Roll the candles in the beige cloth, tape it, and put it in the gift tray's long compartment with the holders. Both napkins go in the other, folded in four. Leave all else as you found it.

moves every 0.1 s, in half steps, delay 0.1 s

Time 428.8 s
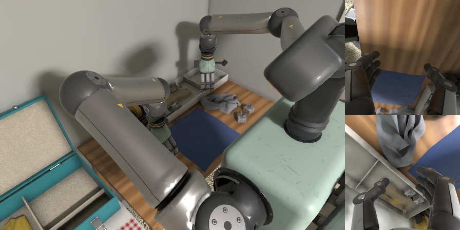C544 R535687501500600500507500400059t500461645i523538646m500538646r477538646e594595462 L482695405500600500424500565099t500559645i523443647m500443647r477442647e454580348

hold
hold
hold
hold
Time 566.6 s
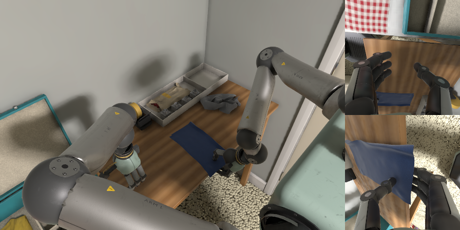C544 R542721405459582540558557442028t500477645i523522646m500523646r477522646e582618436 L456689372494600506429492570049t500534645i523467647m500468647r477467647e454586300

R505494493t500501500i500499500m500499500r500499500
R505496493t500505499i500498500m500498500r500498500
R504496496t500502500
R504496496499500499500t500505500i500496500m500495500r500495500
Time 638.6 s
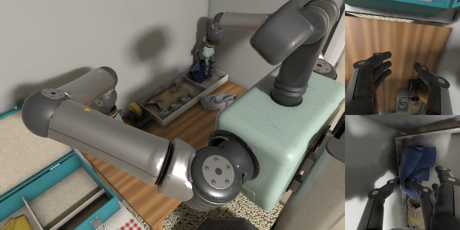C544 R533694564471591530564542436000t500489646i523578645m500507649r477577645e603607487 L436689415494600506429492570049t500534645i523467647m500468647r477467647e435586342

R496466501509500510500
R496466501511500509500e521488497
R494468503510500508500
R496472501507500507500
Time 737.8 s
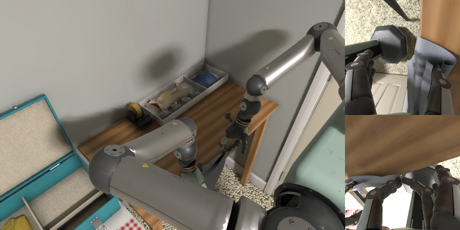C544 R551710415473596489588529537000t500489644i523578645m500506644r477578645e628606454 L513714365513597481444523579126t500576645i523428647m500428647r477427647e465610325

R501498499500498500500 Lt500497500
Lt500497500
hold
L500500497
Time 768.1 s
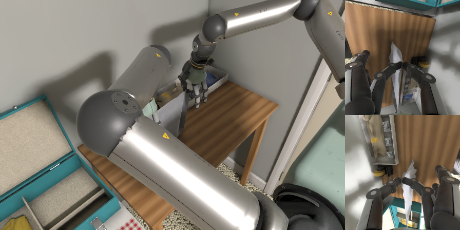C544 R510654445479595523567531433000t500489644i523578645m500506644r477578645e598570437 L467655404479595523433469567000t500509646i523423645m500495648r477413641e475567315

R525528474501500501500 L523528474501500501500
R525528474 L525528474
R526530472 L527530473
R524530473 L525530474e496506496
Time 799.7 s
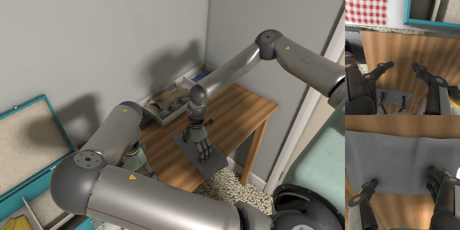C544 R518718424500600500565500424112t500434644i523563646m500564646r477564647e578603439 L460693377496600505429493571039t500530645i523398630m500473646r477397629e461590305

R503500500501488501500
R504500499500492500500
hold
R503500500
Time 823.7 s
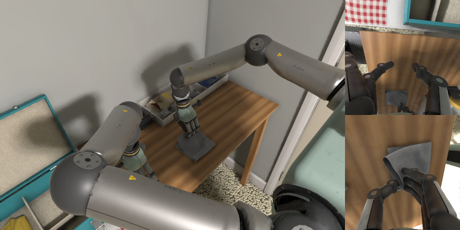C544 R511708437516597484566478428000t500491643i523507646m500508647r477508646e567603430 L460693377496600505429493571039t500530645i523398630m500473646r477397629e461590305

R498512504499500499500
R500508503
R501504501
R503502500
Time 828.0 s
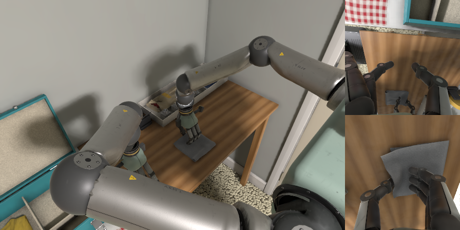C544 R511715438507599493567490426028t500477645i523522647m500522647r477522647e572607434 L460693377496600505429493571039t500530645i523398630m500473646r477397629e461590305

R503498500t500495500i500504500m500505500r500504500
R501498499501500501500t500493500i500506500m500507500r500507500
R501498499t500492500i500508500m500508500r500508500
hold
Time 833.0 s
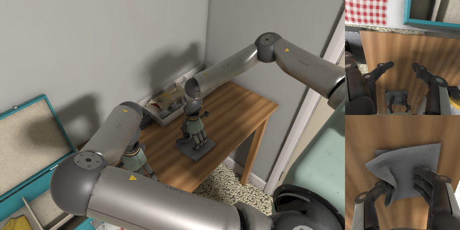C544 R516717433503600497568496427051t500463645i523532647m500532647r477532647e578606439 L460693377496600505429493571039t500530645i523398630m500473646r477397629e461590305

R504502499t500497500
Rt500501500i500498500m500498500r500498500
Rt500505500i500497500m500497500r500497500
Rt500506500
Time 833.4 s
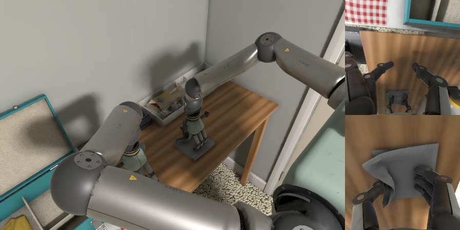C544 R516717433502600498568497427057t500459645i523533647m500533647r477534646e578606439 L460693377496600505429493571039t500530645i523398630m500473646r477397629e461590305

R503498500
R503496500499500499500t500505500m500498500r500498500
R501492499497500497500t500503500m500500499r500500499
R501488499t500501500i500502500m500502500r500502500
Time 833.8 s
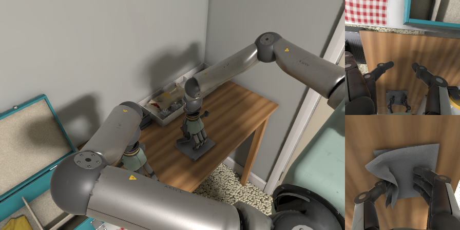C544 R516717433503600497568496427050t500463645i523531647m500531647r477531647e578606439 L460693377496600505429493571039t500530645i523398630m500473646r477397629e461590305

R501490501499500499500i500503500m500503500r500503500
R500494503t500502500i500501500m500501500r500500501
R499496501499500499500t500503500i500498500m500498500
R499496501t500504500i500496500r500497500
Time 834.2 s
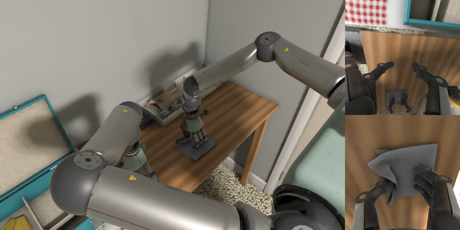C544 R516715434504600496568494427051t500465645i523533647m500533646r477533646e578605438 L460693377496600505429493571039t500530645i523398630m500473646r477397629e461590305

R498498504499500499500t500502500i500497500
R498498504t500502500i500499500
R500498503497500500500t500505499i500498500m500498500r500497500
R498498504t500503500i500497500m500498500
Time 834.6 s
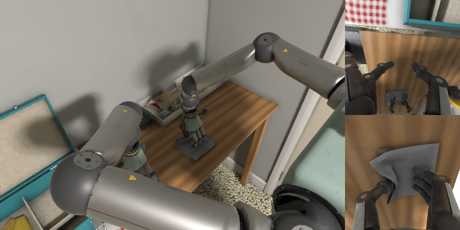C544 R515715434505600495568492427045t500468645i523530647m500531646r477530647e576605437 L460693377496600505429493571039t500530645i523398630m500473646r477397629e461590305

R498498504t500505500i500495500m500496500r500495500
R497498503499502499500t500504500i500495500m500496500r500495500
R498498504t500504500i500495500m500496500r500495500
R498498504t500504500i500495500m500496500r500495500
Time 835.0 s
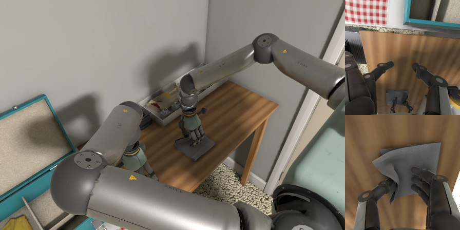C544 R514715435506600493568491427037t500472645i523525647m500527646r477525647e575606437 L460693377496600505429493571039t500530645i523398630m500473646r477397629e461590305

R498500504499500499500t500504500i500495500m500496500r500495500
R498500504t500504500i500495500m500496500r500495500
R500498503497502497500t500504500i500496500m500496500r500496500
R497498503497502497500t500504500i500496500m500496500r500495500
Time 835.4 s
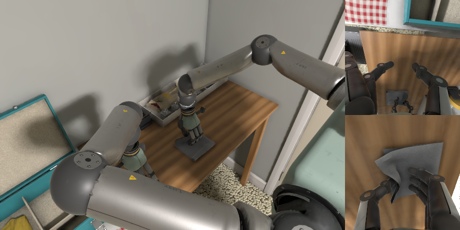C544 R513715437507599492567490427028t500477645i523520647m500522646r477520647e574607436 L460693377496600505429493571039t500530645i523398630m500473646r477397629e461590305

R497498503497502497500t500504500i500496500m500496500
R498498504496502498500t500504500i500496500m500496500r500496500
R498498504495502497500t500504500i500496500m500496500r500497500
R498498504496502496500t500504500i500496500m500496500r500496500
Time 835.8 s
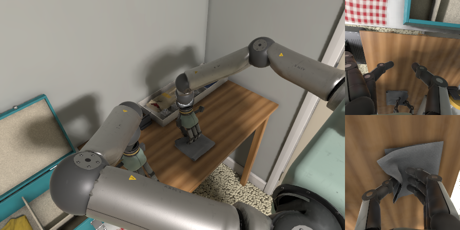C544 R512715437509599490566486426020t500480645i523516647m500518646r477516647e572608434 L460693377496600505429493571039t500530645i523398630m500473646r477397629e461590305

R498498504496502496500t500504500i500496500m500496500r500496500
R500498503t500504500i500496500m500496500r500495500
R499498501497500497500t500504500i500495500m500496500r500495500
Rt500504500i500495500m500496500r500495500
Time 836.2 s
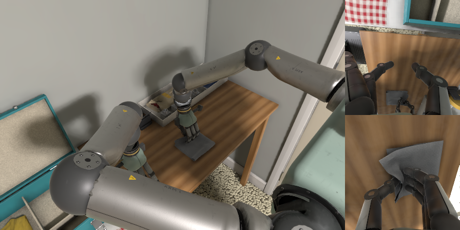C544 R511715438512598487565482426012t500484645i523511647m500514646r477511647e569609432 L460693377496600505429493571039t500530645i523398630m500473646r477397629e461590305

Rt500504500i500495500m500496500r500495500
R503500500500502500500t500504500i500495500m500496500r500495500
Rt500504500i500495500m500496500r500495500
Rt500504500i500495500m500496500r500495500
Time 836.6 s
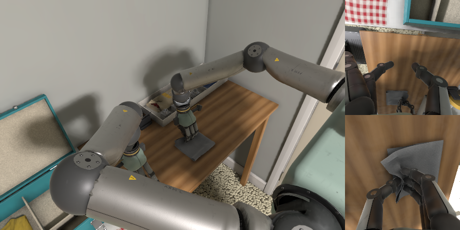C544 R511715438513598485564481426002t500489645i523505647m500509646r477505647e567610430 L460693377496600505429493571039t500530645i523398630m500473646r477397629e461590305

R504498499t500504500i500495500m500495500r500495500
Rt500505500m500495500
Rt500505500m500494500
Rt500506500m500492499
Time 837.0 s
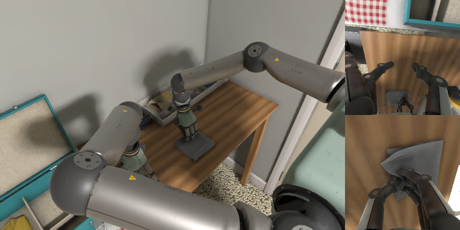C544 R511715438513598486564481426000t500491646i523500647m500508648r477500647e567610430 L460693377496600505429493571039t500530645i523398630m500473646r477397629e461590305

Rt500505498i500498499m500494498r500498499
Rt500507497m500493497
Rt500508496m500492496
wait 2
R506494497501500501500
R507488496503500503500
R510480493504500504500
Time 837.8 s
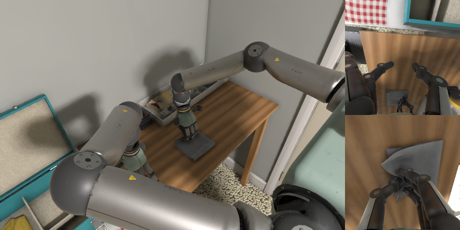C544 R511715438513598486564481426000t500492646i523499646m500509649r477499646e568609431 L460693377496600505429493571039t500530645i523398630m500473646r477397629e461590305

R513476488507498505500
R515472487507498505500
R515472487505500506500
R516474488504500504500
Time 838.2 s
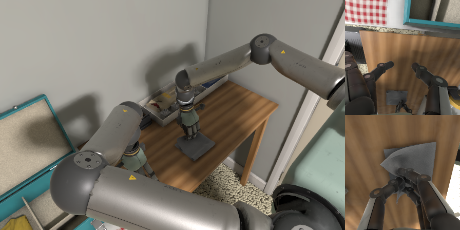C544 R513710436509599490565486425000t500492646i523499646m500509649r477499646e573604435 L460693377496600505429493571039t500530645i523398630m500473646r477397629e461590305

R518478487504500504500
R519478483
R522476480503502503500
R524478479504502502500
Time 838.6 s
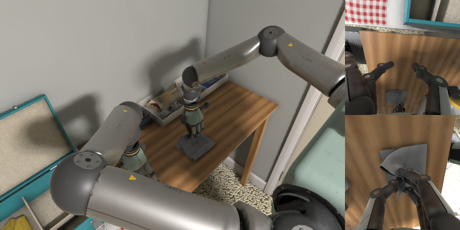C544 R516706434506600493565491425000t500492646i523499646m500509649r477499646e580600439 L460693377496600505429493571039t500530645i523398630m500473646r477397629e461590305

R525480480504502502500
R521482481
R516486485501500501500
R510492491e507490502
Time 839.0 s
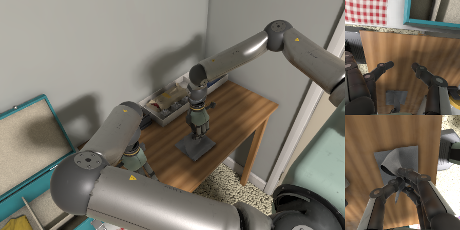C544 R521701430504600496564494424000t500492646i523499646m500509649r477499646e585597441 L460693377496600505429493571039t500530645i523398630m500473646r477397629e461590305

R506498497
R498506504499500499500
R492512510496500498500
R488518514496500498500
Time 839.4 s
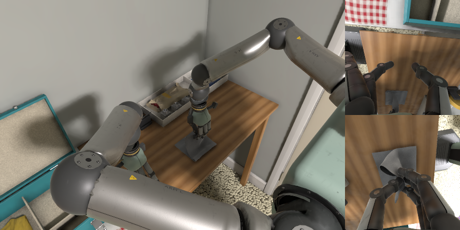C544 R522701429504600496564494424000t500492646i523499646m500509649r477499646e585596441 L460693377496600505429493571039t500530645i523398630m500473646r477397629e461590305

R485520516497500497500
R488522514497500497500
R491522514497500497500
R491520511
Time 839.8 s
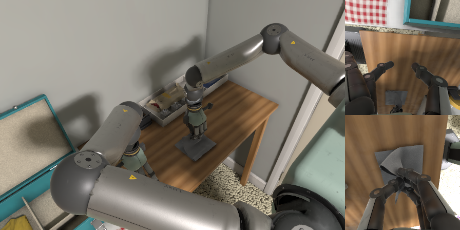C544 R518705432507600493564491424000t500492646i523499646m500509649r477499646e581600440 L460693377496600505429493571039t500530645i523398630m500473646r477397629e461590305

R492518510
R494520508500500500500
R494522508
R494522508
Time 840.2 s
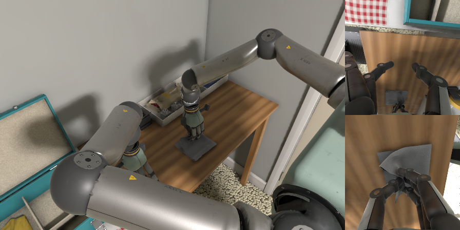C544 R517709434508599492564489424000t500492646i523499646m500509649r477499646e578603438 L460693377496600505429493571039t500530645i523398630m500473646r477397629e461590305

R495518507500500500500
R497512503
R500508500
R501502501500502500500
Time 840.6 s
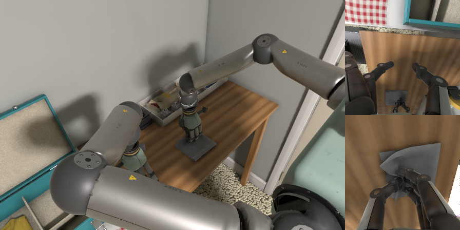C544 R515714436508599492564489424000t500492646i523499646m500509649r477499646e575606437 L460693377496600505429493571039t500530645i523398630m500473646r477397629e461590305

hold
R503498500500500500500
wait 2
Rt500502498i500504500m500496497r500504500
Rt500494499i500513501m500503498r500513501
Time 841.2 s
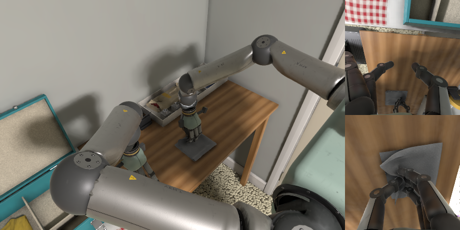C544 R515715436508599492564488424000t500492646i523499646m500509649r477499646e575607436 L460693377496600505429493571039t500530645i523398630m500473646r477397629e461590305

Rt500489499i500513500m500508498r500513500
Rt500488499i500515500m500509498r500515500
Rt500491500i500511500m500507500r500511500
Rt500496500
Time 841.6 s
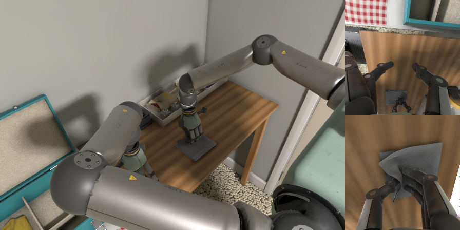C544 R515715436508599492564488424012t500484645i523511646m500514646r477511646e575607436 L460693377496600505429493571039t500530645i523398630m500473646r477397629e461590305

hold
Rt500499500i500502500m500502500r500502500
Rt500495500i500505500m500505500r500505500
R501496499t500494500i500506500m500506500r500506500
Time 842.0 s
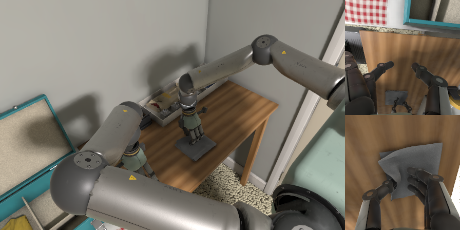C544 R515715436508599492564488424021t500480645i523518646m500518647r477518646e575607436 L460693377496600505429493571039t500530645i523398630m500473646r477397629e461590305

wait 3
Rt500498500i500501500m500501500r500501500
Rt500498500i500502500m500502500r500502500
hold
R503498500t500497500i500503500m500503500r500503500
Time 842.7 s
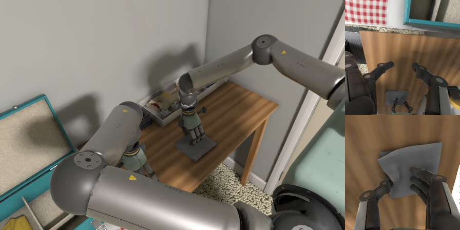C544 R514715436508599492564488424034t500474645i523525647m500525647r477525647e575607436 L460693377496600505429493571039t500530645i523398630m500473646r477397629e461590305

Rt500498500i500501500m500501500r500501500
R501498501t500497500i500503500m500503500r500503500
Rt500499500i500501500m500501500r500501500
R500498500501500501500t500496500i500504500m500504500r500504500
Rt500499500i500501500m500501500r500501500
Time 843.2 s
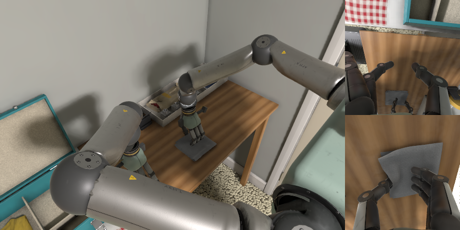C544 R514714437508599492564488424039t500471645i523527647m500528647r477527647e575607436 L460693377496600505429493571039t500530645i523398630m500473646r477397629e461590305

R501498501t500496500i500504500m500504500r500504500
R501498501t500499500i500501500m500501500r500501500
R501498501501500501500t500495500i500504500m500504500r500504500
R501498501t500499500i500501500m500501500r500501500
